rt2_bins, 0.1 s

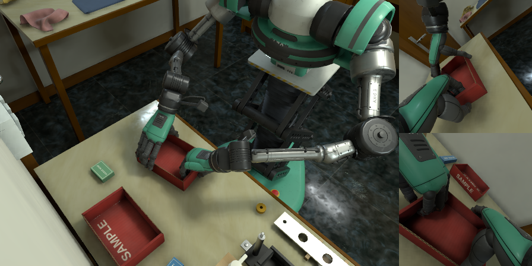R 560 -87 28, 1 0 -100, 98 20 1, 96, tips 14 -25 116, 21 120 115, 4 117 118, -12 114 117, -29 114 96. L 539 38 15, 6 -10 -99, -14 98 -11, 4, tips 15 -40 123, 21 -58 124, 4 -60 124, -12 -60 121, -28 -62 109. Base. Camera 931 392 794, -49 -44 -75, -68 74 1

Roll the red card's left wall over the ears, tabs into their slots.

0 128 128 127 128 128 128 0 128 128 128 128 128 128 128 128 128 128 128 128 128 128 128 128 128 129 133 116 129 247 128 128 128 128 128 128 128 128 128 128 128 128 128 128 128 128 128 128
